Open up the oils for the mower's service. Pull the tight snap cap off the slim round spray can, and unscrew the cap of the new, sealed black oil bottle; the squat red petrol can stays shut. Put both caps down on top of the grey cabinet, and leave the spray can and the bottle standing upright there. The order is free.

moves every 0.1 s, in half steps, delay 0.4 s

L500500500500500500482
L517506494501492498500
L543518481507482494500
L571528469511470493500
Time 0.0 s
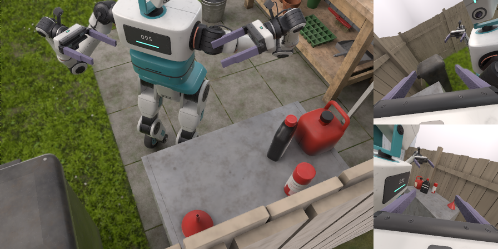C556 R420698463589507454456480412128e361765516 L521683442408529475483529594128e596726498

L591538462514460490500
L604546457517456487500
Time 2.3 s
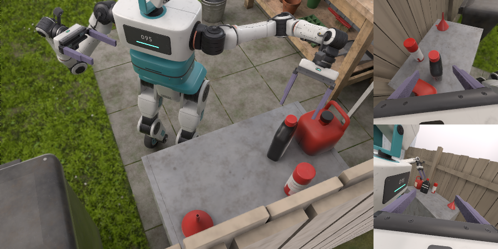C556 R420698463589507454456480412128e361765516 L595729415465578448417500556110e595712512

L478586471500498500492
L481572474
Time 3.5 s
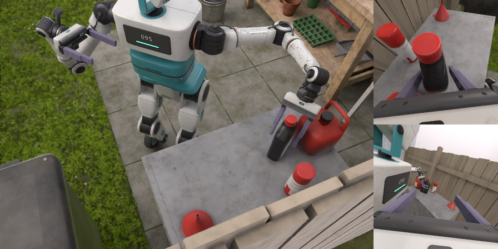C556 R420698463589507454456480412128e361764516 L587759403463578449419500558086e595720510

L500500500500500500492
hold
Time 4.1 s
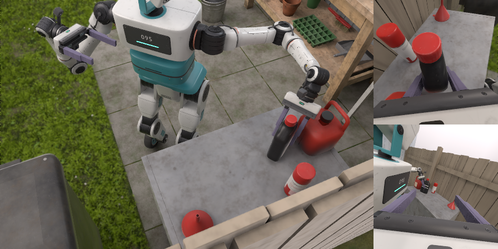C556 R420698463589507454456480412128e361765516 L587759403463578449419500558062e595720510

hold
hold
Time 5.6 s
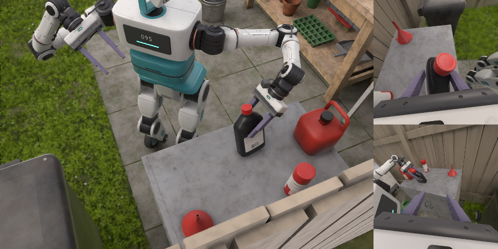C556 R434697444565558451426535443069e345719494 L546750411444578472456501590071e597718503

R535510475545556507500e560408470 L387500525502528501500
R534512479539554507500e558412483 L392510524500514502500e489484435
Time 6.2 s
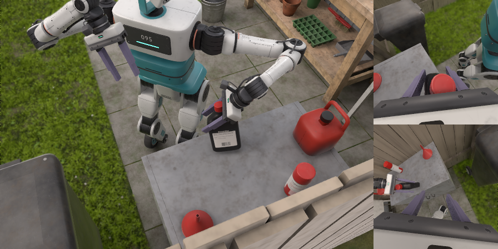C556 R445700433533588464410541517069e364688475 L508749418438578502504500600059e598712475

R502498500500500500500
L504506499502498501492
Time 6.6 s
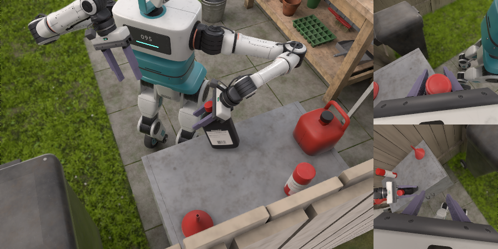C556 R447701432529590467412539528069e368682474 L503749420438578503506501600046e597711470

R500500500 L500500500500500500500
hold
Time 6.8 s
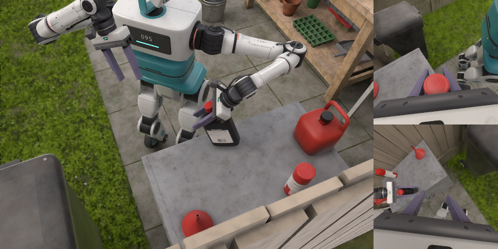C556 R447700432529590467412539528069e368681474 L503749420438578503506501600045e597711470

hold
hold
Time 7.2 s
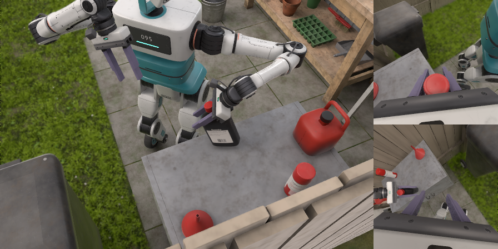C556 R447700432529590467412539528069e368681474 L502749420438578504507501600045e597711469

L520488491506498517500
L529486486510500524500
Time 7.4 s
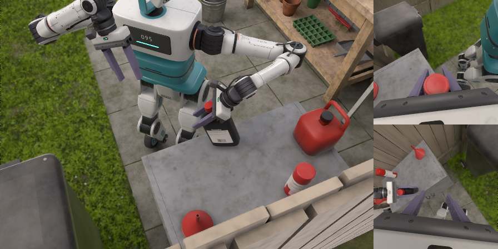C556 R447700432529590467412539528069e368681474 L502749420437578503506501600046e597711470

L535484485511500528500
L537486484511498528500
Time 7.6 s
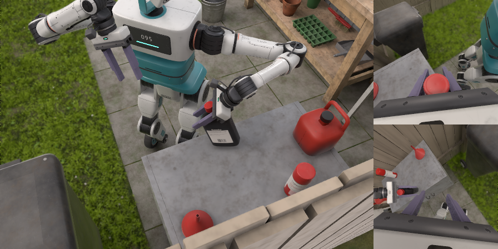C556 R447700432529590467412539528069e368681474 L503749420437577504506500600046e597711470

L538490486509498527500
L530494488507500521500
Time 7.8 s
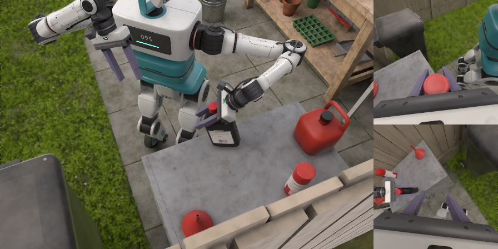C556 R447700432529590467412539528069e368681474 L505748419430571506506497600046e597712473

L522500490506500515540
L511502495502500508540
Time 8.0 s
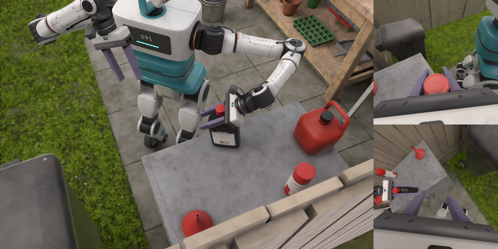C556 R447700432529590467412539528069e368681474 L509745417422562509506493600046e598713475

L506506499500500502540
L504506499500500500540
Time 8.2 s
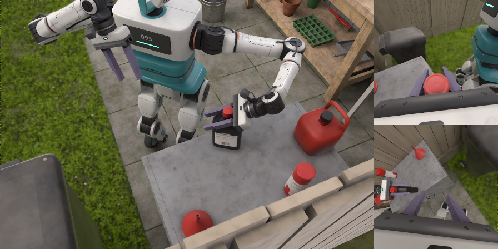C556 R447700432529590467412539528069e368681474 L514744415415552512507489599046e598714477

L500502500500500500540
hold
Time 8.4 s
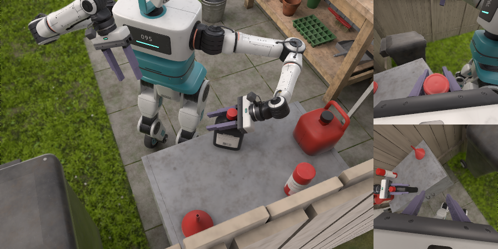C556 R447700432529590467412539528069e368681474 L515743415414549512508489599045e598714477

hold
hold
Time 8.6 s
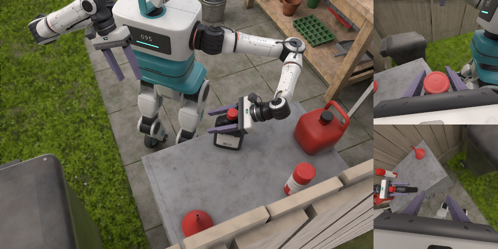C556 R447700432529590467412539528069e368681474 L516744415413548512508489599076e598714477

hold
hold
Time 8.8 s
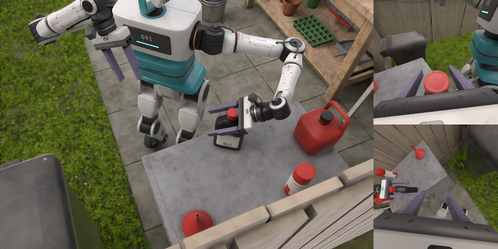C556 R447700432529590467412539528069e368681474 L516744415413549512508489599087e598714477

hold
hold
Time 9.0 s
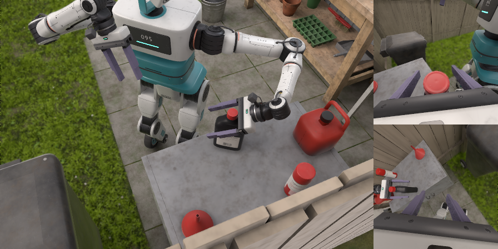C556 R447700432529590467412539528069e368681474 L516744415413549512508489599105e598714477

L520508497494506491500
L540518494489514482500
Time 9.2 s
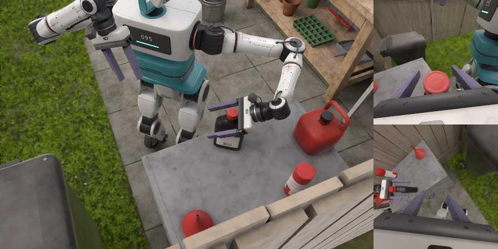C556 R447700432529590467412539528069e368681474 L516744415413549512508489599105e598714477

L552530493486518477500
L560538493485520473500e498498484
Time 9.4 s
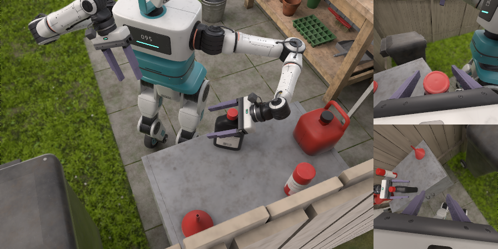C556 R447700432529590467412539528069e368681474 L516744415413549512508489599105e598714477

L558540493484518471500e496504485
L549540491487514472485e499496490
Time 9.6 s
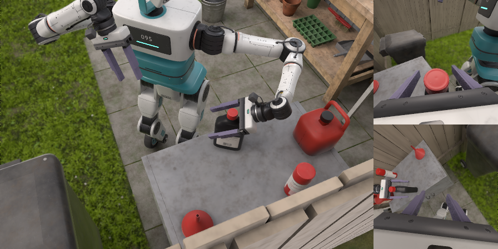C556 R447700432529590467412539528069e368681474 L519745414416553513510492599105e598714477

L538538494492508475500e499496496
L526532497495504481460
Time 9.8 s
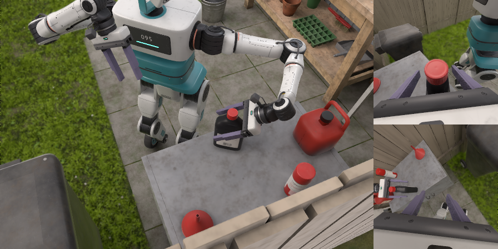C556 R447700432529590467412539528069e368681474 L525749413422561516517496598105e598713475

L514516497496500491460
L504508501499500496460
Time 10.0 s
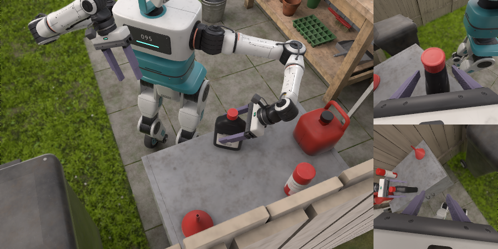C556 R447700432529590467412539528069e368681474 L531753412430570517523499597105e598713474

L502502500500500498490
L500502500500500498490
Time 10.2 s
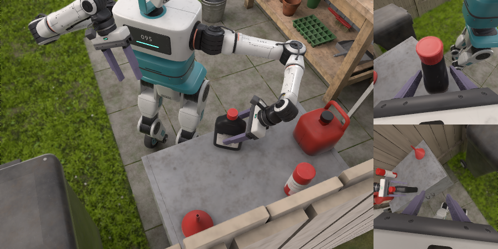C556 R447700432529590467412539528069e368681474 L535758412438577516525500597070e597713473

L500502500500500498490
L500502500500500498490
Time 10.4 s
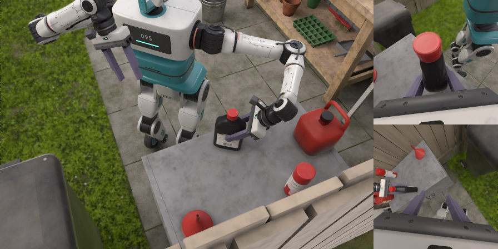C556 R447700432529590467412539528069e368681474 L536758412439578516525500597055e597713473

hold
hold
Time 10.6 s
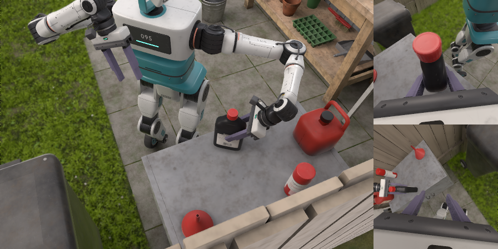C556 R447700432529590467412539528069e368681474 L536758412439578516525500597055e597713473

hold
hold
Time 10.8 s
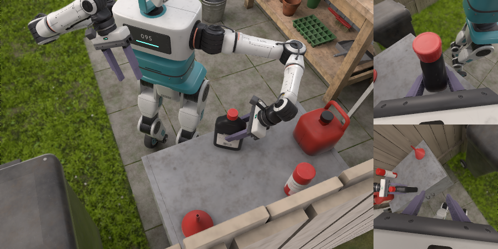C556 R447700432529590467412539528069e368681474 L536758412439578516525500597055e597713473

hold
hold
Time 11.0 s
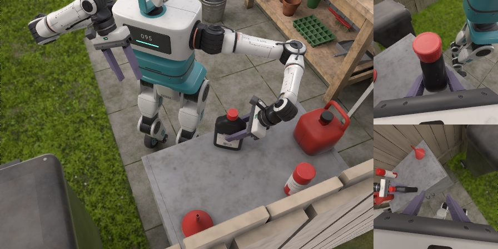C556 R447700432529590467412539528069e368681474 L536758412439578516525500597055e597713473

R506502499504508501500 L492478502
R512504497511518501500e522476498 L477454506500498498500
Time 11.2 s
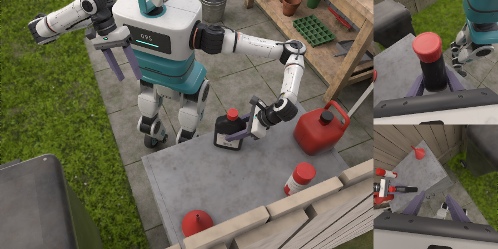C556 R447700432529590467412539528069e368681474 L536758412439578516525500597055e597713473

R515504496515524502500e528460503 L443442511500496502500
R514504497516528504500 L416450520500492502500
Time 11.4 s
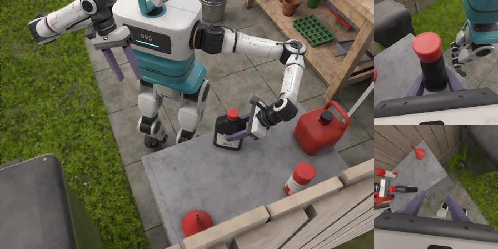C556 R447700432529590467412539528069e368681474 L536758412439578516525500597055e597713473

R517508496518532506500 L398470522499492502500
R524512496522536505500e553466490 L389490525500490502500
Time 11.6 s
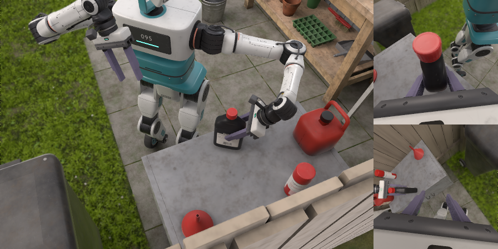C556 R448701432527591468413537533069e369680474 L535756412440579516525500597055e597713473

R526514495522540505500e553458499 L385502528501490504500
R524516496520540507500 L383506528501490504500
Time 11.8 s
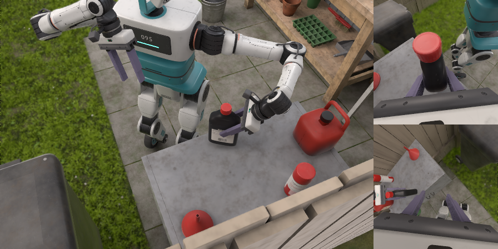C556 R450701431523593471417534543069e372676474 L527751414440579515523499597055e597713472

R524516496520538507500e558478491 L385508528500490502500
R524518496518536506500e553476499 L387510525500490502500
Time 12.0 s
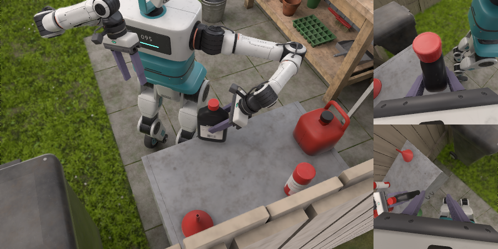C556 R452702431517595476422528556069e377673473 L516749416440579512520500598055e597712470

R520516497516532504500e547482498 L389512525500492502500
R516514498512528505500 L395514525500492502500
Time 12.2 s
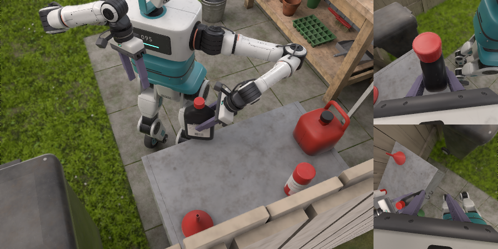C556 R455704430512598482432521570069e383668472 L503750419439579510516500599055e596711467

R514514498510524506500 L408512522501492504500
R512512499509518504500e531494498 L423508516499494504500
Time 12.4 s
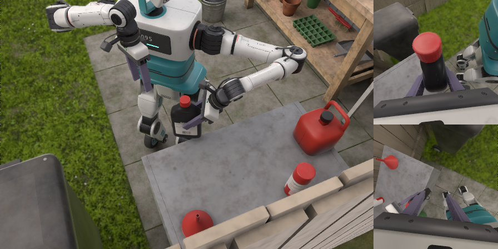C556 R458706429506599490445512583069e392664471 L488752423439579507511500599055e593708457

R510508499507514502500e524490504 L445504510499496502500
R506506500504510501500e517492504 L463500508500496502500
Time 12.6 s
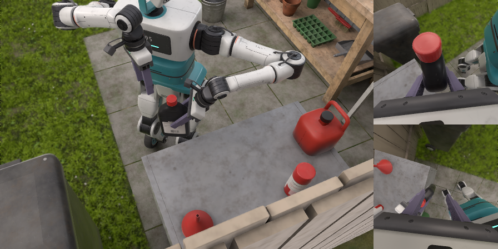C556 R460708429503600494454506589069e397664471 L476754426439579505508500600055e588705447

R504504501 L480498503
R502500500500502500500
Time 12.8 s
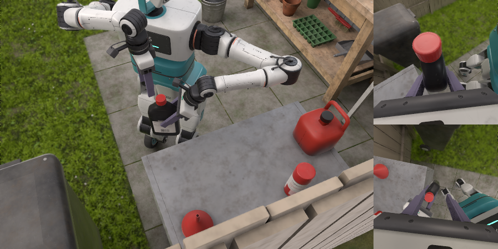C556 R461709429501600497459503591069e399664470 L469755427438578504506500600055e585704443

hold
hold
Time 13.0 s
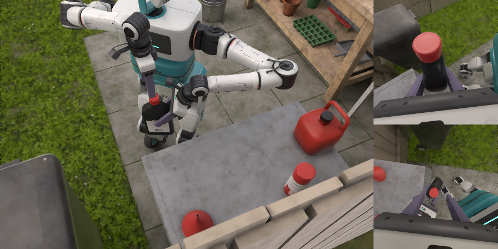C556 R462710429500600500464500593069e402663471 L464756428438578503505500600055e581703437

R500522500
R502544500
